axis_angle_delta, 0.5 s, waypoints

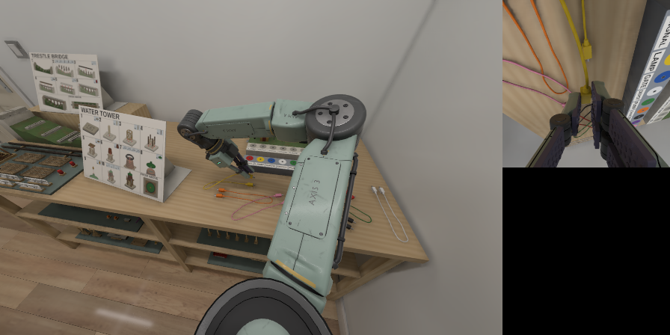R 672 99 99, 13 -59 -80, 96 -12 24, 11. Base. Camera 237 13 534, 72 11 -68, 15 -99 0

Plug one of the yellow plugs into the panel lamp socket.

position: 5.1 -1.8 5.1; rotation: 0.76 -0.16 -0.63 35.5; gripper: 0.0
base: 0.0 0.0 0.0
